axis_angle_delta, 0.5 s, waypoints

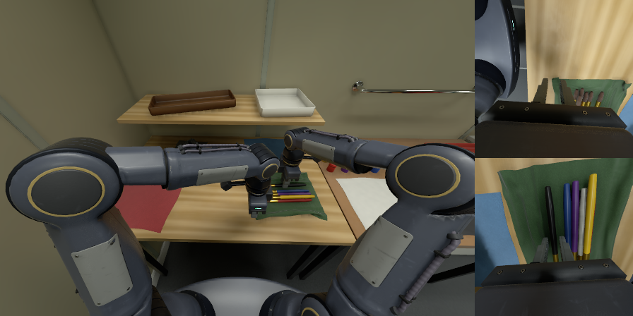R 477 -197 29, 0 0 -100, -100 -2 0, 22. L 330 -55 67, 0 1 -100, 100 0 0, 24. Base. Head 0 42. Camera 56 -1 549, 74 0 -67, 0 -100 0

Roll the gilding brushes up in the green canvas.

right position: 0.0 0.0 -1.1; rotation: 0.09 0.38 0.92 0.4
base: 0.0 0.0 0.0
head: 0.0 0.1
